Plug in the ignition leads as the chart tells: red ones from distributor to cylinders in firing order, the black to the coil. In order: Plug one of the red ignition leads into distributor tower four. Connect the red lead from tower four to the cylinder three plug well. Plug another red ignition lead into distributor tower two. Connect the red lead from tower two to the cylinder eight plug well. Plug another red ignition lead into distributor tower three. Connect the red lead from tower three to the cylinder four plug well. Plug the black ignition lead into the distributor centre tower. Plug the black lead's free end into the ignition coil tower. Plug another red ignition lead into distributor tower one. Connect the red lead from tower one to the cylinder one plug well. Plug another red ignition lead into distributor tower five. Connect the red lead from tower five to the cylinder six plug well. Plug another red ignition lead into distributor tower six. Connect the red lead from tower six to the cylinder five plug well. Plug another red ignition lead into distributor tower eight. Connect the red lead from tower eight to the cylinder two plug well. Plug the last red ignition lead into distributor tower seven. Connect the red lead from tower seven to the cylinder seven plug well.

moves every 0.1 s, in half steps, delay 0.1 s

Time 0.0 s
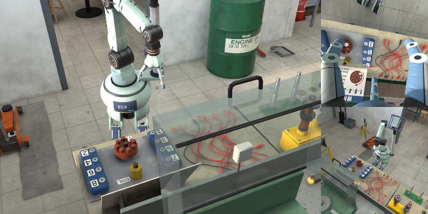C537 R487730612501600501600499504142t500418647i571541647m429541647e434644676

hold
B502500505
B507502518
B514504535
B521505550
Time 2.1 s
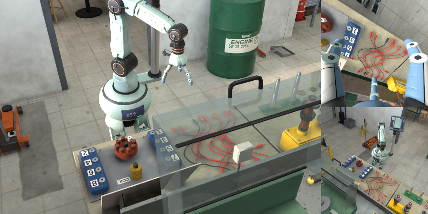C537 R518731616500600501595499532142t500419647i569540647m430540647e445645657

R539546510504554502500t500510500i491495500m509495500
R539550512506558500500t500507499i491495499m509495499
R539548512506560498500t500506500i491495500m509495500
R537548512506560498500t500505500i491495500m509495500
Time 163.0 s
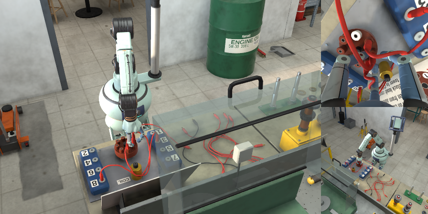C537 R460787557501600501568500426031t500476647i520512647m480513647e452661615

R500498504498502502500
hold
Rm503496499
hold
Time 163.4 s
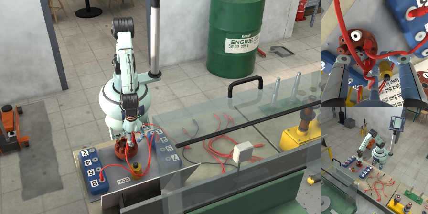C537 R460787557500600500568500426031t500476647i520512646m480512646e452660615

Rm502496499
Ri502501501
Rt500505500i497498500m501498500
R496500500i496498500m500500501
R492500498t500505500i495498500m500501500
Rt500505500i496498500
Rt500505500i496497500m501499499
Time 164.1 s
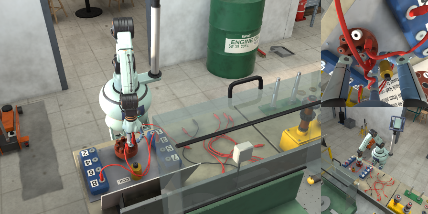C537 R459787556500600500568500426027t500480647i517510647m479513647e452660615

Rt500501499i499499499m502497499
Rt500510495i488492493m514490494
Rt500521488i475485482m529482483
Rt500531479i464479468m539476469
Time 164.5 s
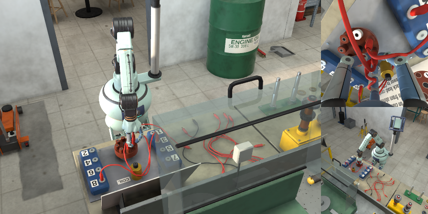C537 R459787556500600500567500426021t500484646i513508646m480513646e452660615

Rt500531478i465477466m533480471
Rt500530479i467477467m529482474
Rt500529480i468478469m527482476
Rt500528481i469478470m527483477
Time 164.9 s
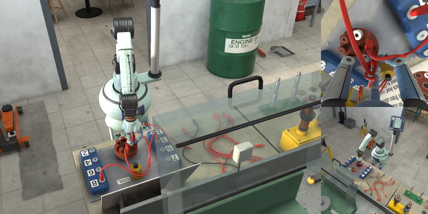C537 R459787556500600501567501426009t500487645i509509644m491507642e452661614

Ri470478471m526483478
Rt500527482i470479472m526484479
Ri470479473m525484479
R500498500500500500500i471479473
R500500500502500500500t500526483m525484480
R500506500
R500510502
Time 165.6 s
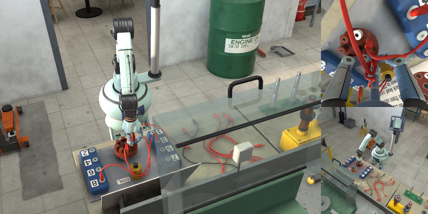C537 R459787556500600502568502426009t500487645i509509644m491507642e452661614

R500516502
R500522502
R500528502
R500532502t500527483i470479473m526483479
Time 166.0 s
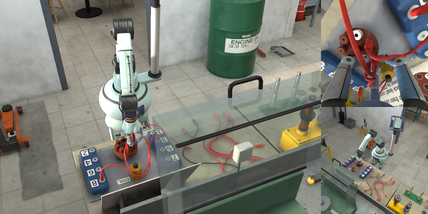C537 R459788556500600502568501426009t500487644i509509644m491507641e452662613

R500536502t500527482i470478472m526483478
R500536500t500529480i469477470m527483477
R500532500
Rt500530479i468477469m528483476
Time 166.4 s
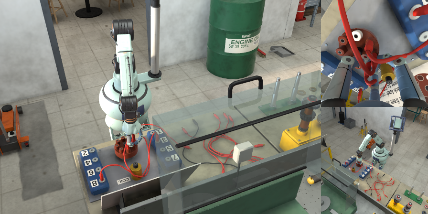C537 R459790556500600502568501426008t500487644i508509643m491506640e452662612

hold
Ri467477468
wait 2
R502518500498500500500t500527482i470479473m526484480
R502508500496500500500t500514492i484487489m513492493
R500506500t500496501i504499501m495502504
R500506500t500490502i512503503m488506506
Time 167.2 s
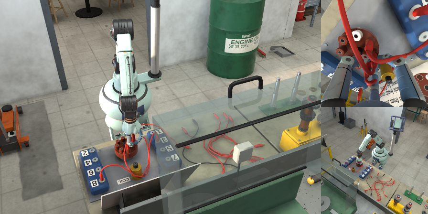C537 R459789556500600501568500426009t500486644i508509643m491506641e452662613

Rt500489502i514504503m487507506
R500504502t500490502i514504503m488506504
R500494502t500497501i510504502m493503502
R500486502t500501500m496501501
